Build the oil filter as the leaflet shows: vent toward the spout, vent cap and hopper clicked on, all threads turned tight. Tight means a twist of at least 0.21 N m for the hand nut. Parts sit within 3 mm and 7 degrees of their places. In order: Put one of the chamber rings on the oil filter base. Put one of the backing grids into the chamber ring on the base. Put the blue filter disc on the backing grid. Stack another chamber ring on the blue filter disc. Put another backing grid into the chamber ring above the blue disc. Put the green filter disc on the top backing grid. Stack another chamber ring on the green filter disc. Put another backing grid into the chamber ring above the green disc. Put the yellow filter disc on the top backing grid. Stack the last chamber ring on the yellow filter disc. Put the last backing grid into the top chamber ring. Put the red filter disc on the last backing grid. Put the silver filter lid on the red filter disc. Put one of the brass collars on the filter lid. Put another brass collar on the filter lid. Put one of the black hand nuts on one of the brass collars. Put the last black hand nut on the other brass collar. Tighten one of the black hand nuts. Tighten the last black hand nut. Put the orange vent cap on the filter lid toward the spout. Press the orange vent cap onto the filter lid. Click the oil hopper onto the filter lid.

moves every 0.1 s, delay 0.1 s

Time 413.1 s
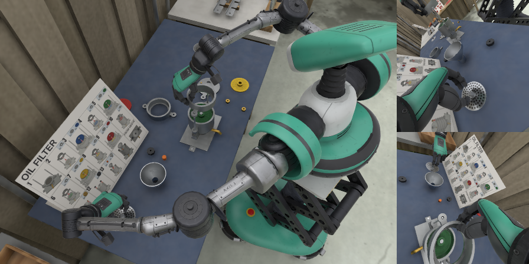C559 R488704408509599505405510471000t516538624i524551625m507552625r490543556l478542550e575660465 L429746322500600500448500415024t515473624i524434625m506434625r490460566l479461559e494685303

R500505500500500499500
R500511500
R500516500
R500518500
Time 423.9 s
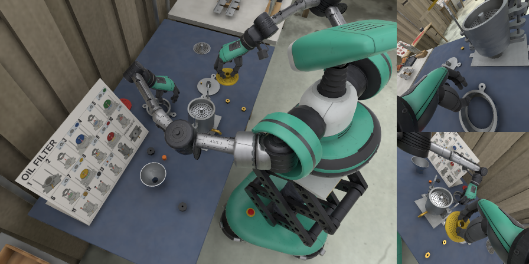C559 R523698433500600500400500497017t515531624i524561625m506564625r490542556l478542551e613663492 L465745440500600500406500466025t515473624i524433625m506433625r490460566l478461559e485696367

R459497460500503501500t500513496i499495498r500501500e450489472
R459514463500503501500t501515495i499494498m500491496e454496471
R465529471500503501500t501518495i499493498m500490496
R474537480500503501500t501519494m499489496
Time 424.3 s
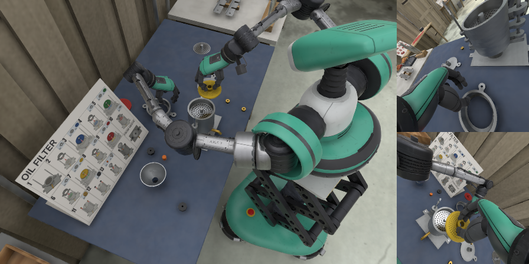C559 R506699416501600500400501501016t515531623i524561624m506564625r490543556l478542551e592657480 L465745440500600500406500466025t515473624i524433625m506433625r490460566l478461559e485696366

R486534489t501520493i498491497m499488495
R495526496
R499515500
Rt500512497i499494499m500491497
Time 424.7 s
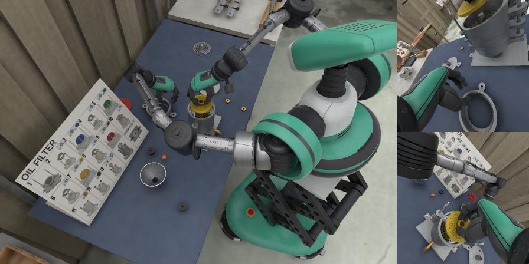C559 R500712412500600500400500503016t515532624i523561625m506564625r490543556l478542551e583662475 L465745440500600500406500466025t515473624i524433625m506433625r490460566l478461559e485696366

hold
Ri499494498
R501501500t500514496 L500501501
R501505500500500501500 L501507502
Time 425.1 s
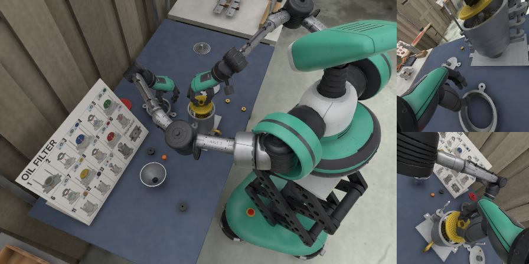C559 R500713412500600500400500503017t515530624i523560625m506563625r490543556l478542551e583663476 L465745440500600500406500466025t515473624i524433625m506433625r490460566l478461559e485696366

R501509499500500502500 L502513504500499500500
R501512499 L501517503
R501513499 L500517501
R501512500 L500514500
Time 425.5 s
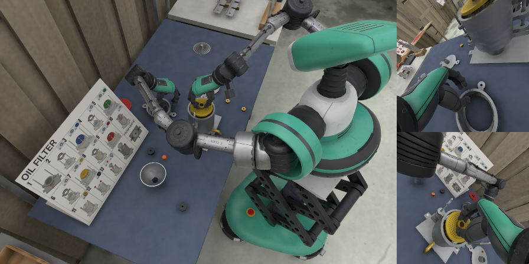C559 R500717412498600500400498503017t515530624i523560625m506563625r490543556l478542551e584665476 L465750442500600500406500465025t515473624i524433625m506433625r490460566l478461559e486698368

R500512500e499503500 L500510500
R500511500e499500499
R500510499e499503500
hold
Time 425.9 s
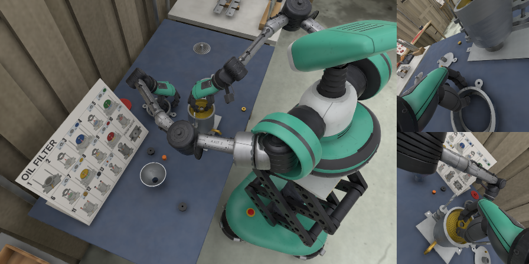C559 R500722412498600500400498503017t515530624i523560625m506563625r490543556l478542551e583666476 L465754442500600500406500465025t515473624i524433625m506433625r490460566l478461559e486700368

R501502500
Rt501515495
Rt501514496i500495499
Rt500511497i500497499m500494498 Lt500498500i499502500m500503500
Rt500503499i500499499m500498499 Lt500496500i499504500m500505500
Rt500499500i499500500m500501500 Lt500496500m500505500
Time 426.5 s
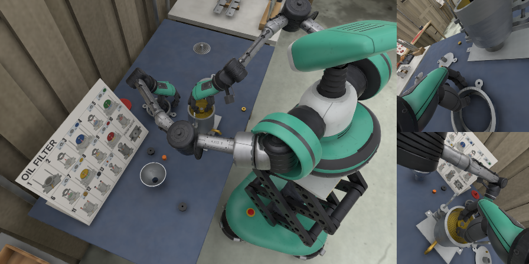C559 R501723412498600500400498503017t515530624i524561625m506564625r490543556l478542551e583667476 L465754442500600500406500465025t515473624i524433625m506434625r490460566l478461559e486700368

Rt500498500i499501500m500501500 Lt500496500i500504500m500505500
Rt500498500i500502500m500502500 Lt500496500i500504500m500505500
Rt500498500i500503500m500502500 Lt500496500i500504500m500505500
Rt500495500i500506500m500505500r500499501l500499501 Lt500496500i500504500m500505500
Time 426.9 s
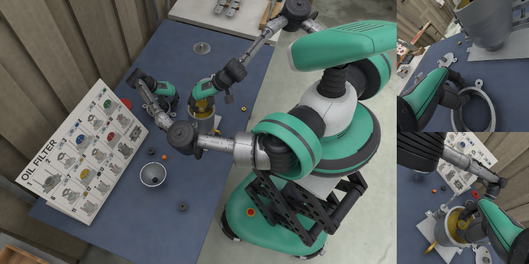C559 R501723412498600500400498503021t515528624i523562625m506566625r490543556l478542551e583667476 L465754442500600500406500465014t515468624i523438625m506440625r490460566l478461559e486700368

Rt500494500i500508500m500505500r500500503l500500503 Lt500496500i500504500m500505500
Rm500504500r500498506l500499504 Lt500496500i500504500m500505500
Rr500499503l501497504 Lt500496500i500505500m500500499
Ri501502501m500501500r500497504l501498505 Lt500498500i500505500m500499499
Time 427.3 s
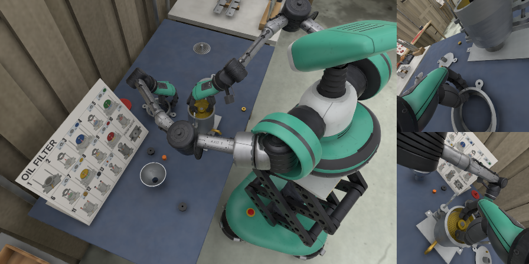C559 R501723412498600500400498503033t515523624i523570625m506571625r490542559l478541553e583667476 L465754442500600500406500465004t515464624i523443625m507445626r490460566l478461559e486700368

Rr500498504l500500503 Lt500501500i500505500
Rl500501503 Lt501491497i499504498m499506498
Rl500500502 Lt503473488i497512494m499514494r500500498l501500498
Rr500501501 Lt506459477i495518490m498520489r500500497
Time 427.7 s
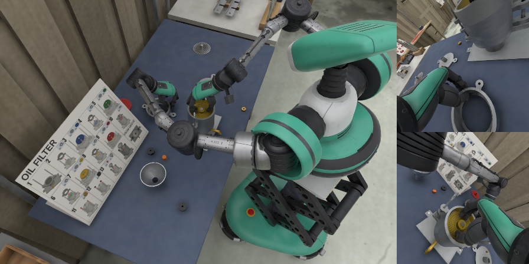C559 R501723412498600500400498503035t515522624i524572626m506571625r490539564l478540558e583667476 L465754442500600500406500465003t515463624i524446626m506445625r490460566l478461559e486700368

Rr500501501 Lt507457473i495521488m498520487l501500497
R500498500r500501501 Li494520489m497521487r500500497
R500488500l501500500 Lr500500497l500500498
R500474500 Lr500500497l500500498
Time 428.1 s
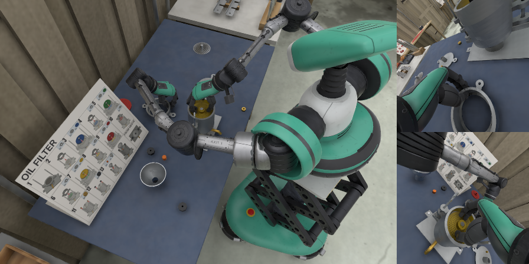C559 R501723412498600500400498503035t515522624i524572626m506571625r490540566l478539560e583667476 L465754442500600500406500465000t515460624i525447625m506447624r490460563l479461556e486700368

R501460503 Li494521489r500500497l500499498
R501451509500501500500e509479501 L501497500t505464480i495518491m498518490r500500497l500499498
R501452525500502500500e515481506 L501486499t504470485i496515493m499515492l500499498
R502462540500503500500e521489513 L502472499500498501500r500499498l500499498
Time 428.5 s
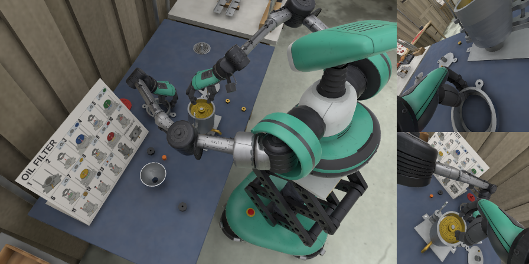C559 R500707414498600500400498504035t515522624i524572626m506572625r490540566l479539560e585661476 L465754442500600500406500465000t515460624i524447625m506447625r490460559l479460554e486700368

R502481553500504500500e525499518 L507459496500489501500l500499498e490488474
R502500559500505499500 L514452493499480501500t505466482m502515491e488488460
R501512560500505499500 L518450490499475501500t505462478i494517491m502516490r499499499e490487456
R501518559500505500500 L521455488499472501500t506458475i493519490m502518489
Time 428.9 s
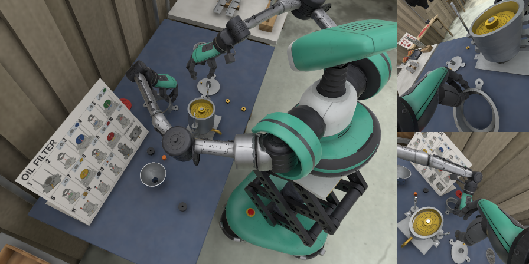C559 R501698435498600500400498509035t515522624i524572626m506572625r490540566l479539560e595660483 L468738440499600499413499451000t516462624i526447625m503448624r491459557l478459552e483696358

R502521559500505500500 L521457489499471501500t506457473i494521489m500519487r499499499
R502524559500505499500 L521459489499470501500m499519488r500499499
R502524559501505500500e518514510 L520459490499470500500r500498499
R502525558501505500500e516512508 L520460489499471500500
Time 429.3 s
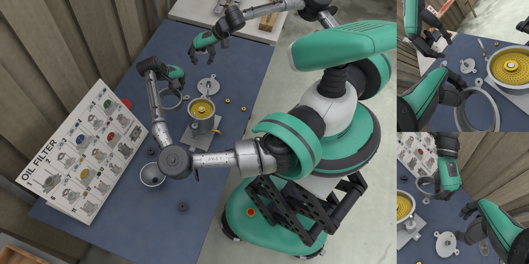C559 R501707460499600500401499517035t515522624i524572626m506572625r490540566l479539560e605667490 L476720436497600498440496420000t517461624i523446625m505448624r490458556l478458551e481691341

R502525557500505500500e512512506 L520461489498471500500
R502525557500505500500 L520465489498471500500t504458474
R502524558501505500500 L519468490498470500500
R502524558501505500500 L519472490498470500500
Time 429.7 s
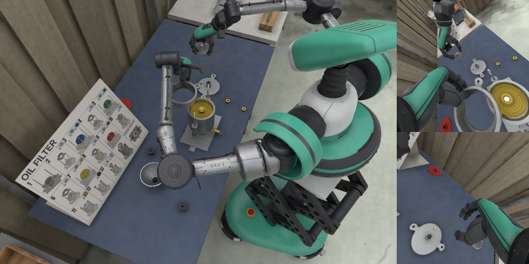C559 R501717485499600500403499523035t515522624i524572626m506572625r490540566l479539560e610673493 L485703431499600495479495402000t517461624i523446625m505448624r490457556l478458551e482684332

R502523558500505500500 L519479490498471500500
R502524557500505500500 L518488490498472500500
R501526556501505500500 L513502493498480499500
R501528554501505500500 L508512496499489499500
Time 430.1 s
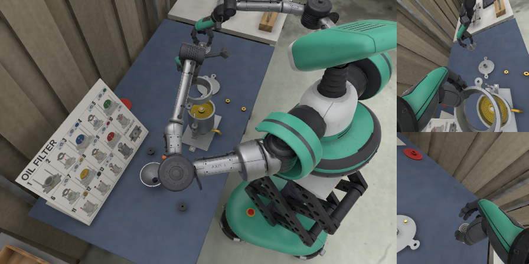C559 R502728510500600500405500530035t515522624i524572626m506572625r490540566l479539560e610680493 L493695427501600493522493403000t516461624i523446625m505448624r490457556l478458551e482679330

R501531546500505500500 L503511498
R500532535 L501504500499499500500
R500528521501502501500e488511494 Lt503458474
R500521509
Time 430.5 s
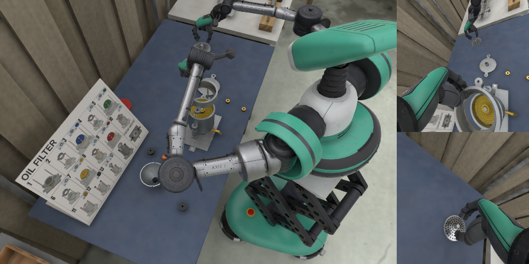C559 R502741530501600499407501536035t515522624i524572626m506572625r490540566l479539560e603687490 L495699426502600493532492405000t516461624i523446625m505448624r490457556l478458551e482680329

R500510502
R499503499
L500499499
hold
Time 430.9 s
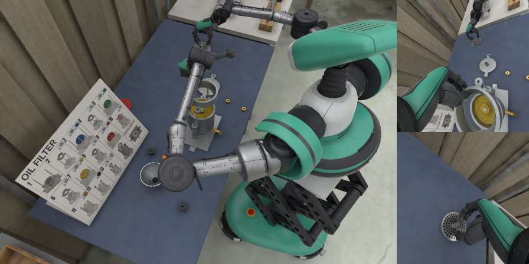C559 R502746533500600500407500537035t515522624i524572626m506572625r490540566l479539560e601689489 L495698426502600492532492406000t516461624i523446625m505448624r490457556l478458551e482680329

Lt502459474m499519487
L500501500499504500500
L500502499499507501500
L500502499499506501500
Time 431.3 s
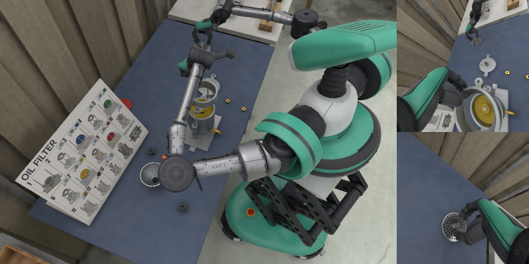C559 R502746532500600500407500537035t515522624i524572626m506572625r490540566l479539560e601689489 L495699426502600492530492405000t516461624i523446625m506448625r490457556l478458551e482680329

L500501500500504500500
hold
hold
L501499499
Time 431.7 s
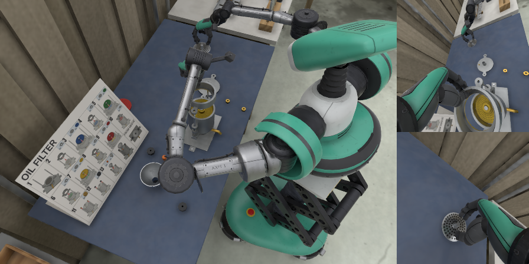C559 R502746532500600500407500537035t515522624i524572626m506572625r490540566l479539560e601689489 L495700426501600492523492403000t516461624i523446625m506448625r490457556l478458551e482680329

hold
hold
L500500500499500501500t501459475
L500501500499500503500
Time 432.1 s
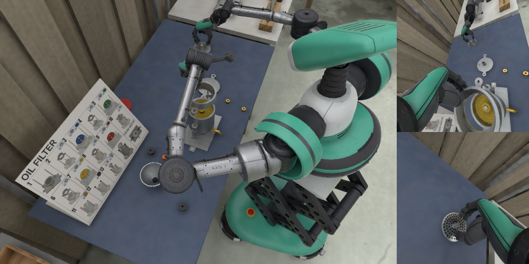C559 R502746532500600500407500537035t515522624i524572626m506572625r490540566l479539560e601689489 L495700426501600492523492403000t516461624i523446625m506448625r490457556l478458551e482680328

L501503500e500497498
L501504500
L500505499
L501506499
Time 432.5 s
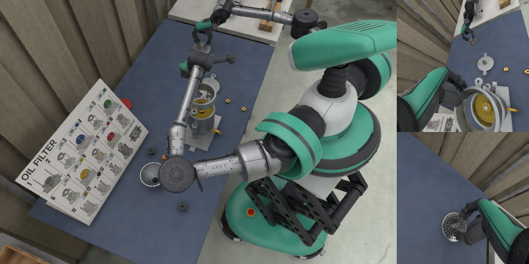C559 R502747532500600500407500537035t515522624i524572626m506572625r490540566l479539560e601689489 L495701426498600491524492403000t516461624i523446625m506448625r490457556l478458551e482680328

L501504500
hold
hold
hold
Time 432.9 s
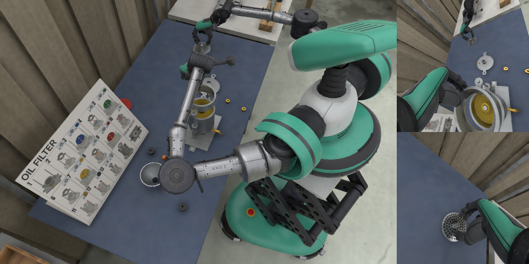C559 R502746532500600500407500537035t515522624i524572626m506572625r490540566l479539560e601689489 L495703426498600491524492403000t516461624i523446625m506448625r490457556l478458551e482680328

Lt500459475
R500501500t500502500i500496500m500497500 L500501500
R499508500t500504500i500494500m500495500 L500508500500499500500
R497515501t500504500 L499517501
R497515500t500504500 L500523501501499500500
R499511500t501506499i499496499m500497499 L500524500
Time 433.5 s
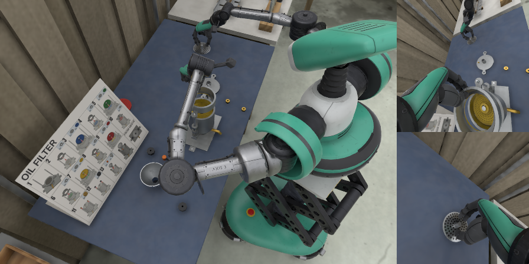C559 R501750533500600500407500537027t515525624i524567626m506567625r490540566l479539560e600691488 L495707426498600491525492403000t516461624i523446625m506448625r490457556l478458551e483682327

R500506500t500501500i500500499m500499500 L500519499500500500500
Ri500501500 L500512499
Rt500499501 L500505500
Rm500501500
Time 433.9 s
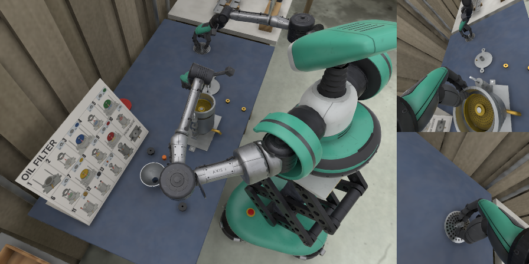C559 R501753533500600500407500537023t515528624i524566625m506566625r490540566l479539560e599692487 L495715426498600492525492403000t515460624i523446625m506448624r490457556l478458551e483684325

hold
hold
R500500500t500503500i500497500m500497500 Lt500468484i497516493m499515491
R500501500t500506500i500494500m500495500 Lt499488496i499506498m500505497
L500499500t500501500i501500500m500499500
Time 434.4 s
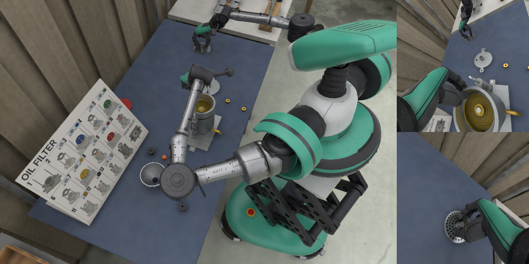C559 R501753533500600500407499537021t515529625i524565626m506565625r490540566l479539560e599692488 L495716426498600492525493403000t515461624i521446625m506448624r490457556l478458551e483684325

Rt500505500i500494500m500495500 Lt500501500i501499500
Rt500505500i500494500m500495500 Lt500501500i500498500m500498500
Rt500505500i500494500m500495500 L501496499t500501500i500497500m500498500
Rt500500499i500494500m500495500 L500486499t500504499i500494500m500493500r500501501l500501501
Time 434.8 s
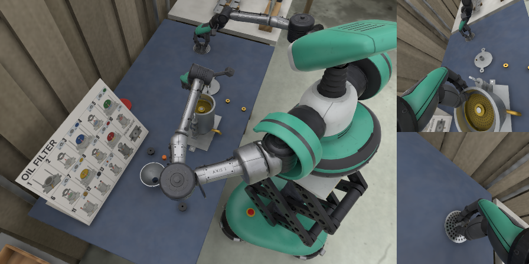C559 R501753533500600500407500537009t515535625i524558626m506559625r490540566l479539560e599693487 L495716426498600492525492403004t516464625i522444625m506446625r490457556l478458551e483684325

Ri500494500m500500499 L497476500500499500500t500511499i501489500m500488500r500500503l500501504
Rt500506498i499498499m500498499 L482473504501494500500t500515500i501485500m500484500r500501504l500501503
Rt501512497i499498498m500497498r500500498l500500498 L465477508501489500500m500487501r500503504l501501505
Rt501514497m500495498r500500497 L450494511501484500500r500502506l501501504
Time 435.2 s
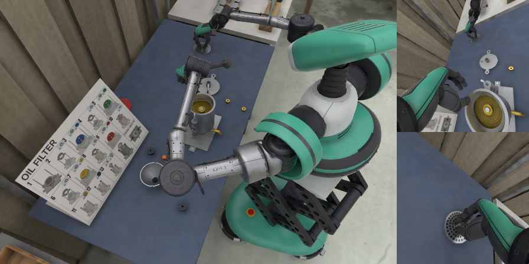C559 R501753533500600500407499537006t515535624i524554626m506558625r490540566l479539559e599693487 L489706427499600492531493405029t515475624i523431625m506432625r490458559l478460554e483682327

R500497500t501510498m500495498l501500497 L442513513502481500500r500500504l501501504e498502508
R500486500t500508498i499497499r500500497 L439525513502480500500r500499503e498505509
R500473497i499496499r500500497l501501498 L440527513502480501500r500500502e498507512
R500462486t500508497m500493497l500500498 L440527513502480501500l500500501
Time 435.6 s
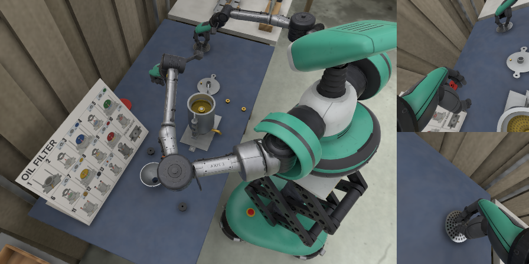C559 R501750533500600500407500537005t515537624i524555625m506559626r490540562l479540556e599692488 L465712432502600494555494417037t515479624i524427625m506427626r490459564l479461559e482683331

R500457473t500509497i499496498r500500497l500500498 L440527513503480502500
R499458461t501510497i499496498l500500498e517476509 L440528513502479502500r500500501
R498462454t501511496m499492496r500501497l500501498e514476507 L440528513502480502500
R499466450l500501498 L440530513502480502500
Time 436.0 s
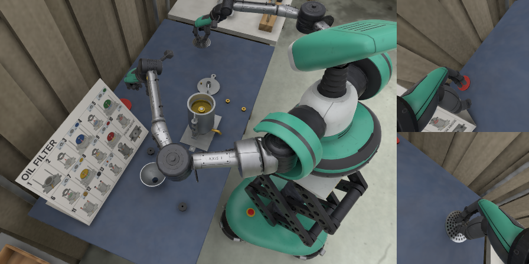C559 R501733520499600501407499537005t515537624i524554625m507559626r490540559l479540554e606683492 L439723438502600497577496437037t515480624i524427625m506427626r490460566l479461560e481687340

R499468449r500501498l500501498 L442533513502481503500
R499468449r500501498l500501498 L451535511502484503500
R499469447 L462537508501487503500e507508535
R499469447 L477533505501492502500e506507524
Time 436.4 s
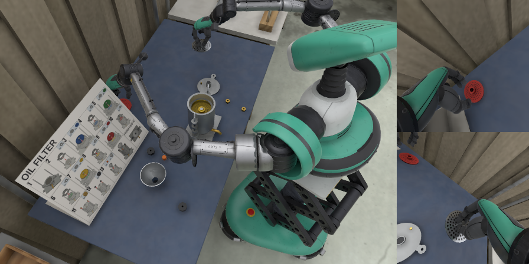C559 R501720499499600501407499537004t516537624i524554625m506559625r490541557l478541551e610675493 L417738443502600499591498458037t515480624i524427625m506427626r490460566l479461560e482691357

R499468447r499502499 L490525503501496502500
R499470446e490480493 L497515500
R499470446
R499472446
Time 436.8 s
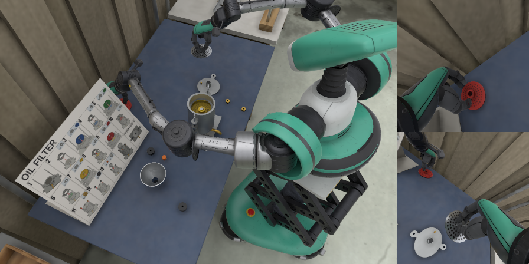C559 R501707476499600501407499537004t516537624i524554625m506559625r490543556l478542551e607667491 L412747444500600500593499463037t515480624i524427625m506427626r490460566l479461560e484694364

R499475445
R499479444
R499482443e480481484
R500486442499499499500
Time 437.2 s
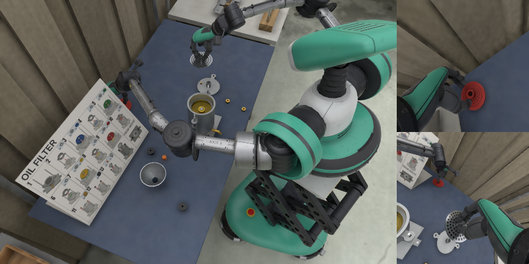C559 R500698453500600500407499537004t516537624i524554625m506559625r490543555l478542551e600660486 L412747444500600500593500463037t515480624i524427625m506427626r490460566l479461560e484694364

R500490441
R500496441
R499503442
R499512448t499510497e476495476
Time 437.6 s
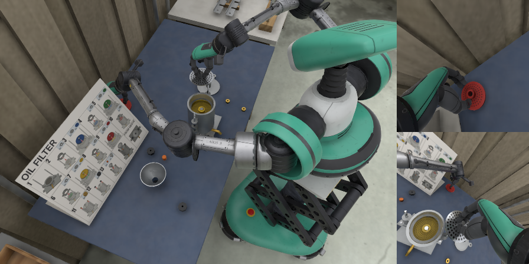C559 R500695428500600500407500537004t516537624i524554625m506559625r490543555l478542551e590654477 L412747443500600500593500463037t515480624i524427625m506427626r490460566l479461560e484694364

R500519457e480499480
R500521474e487503488
R500518489
R501511498
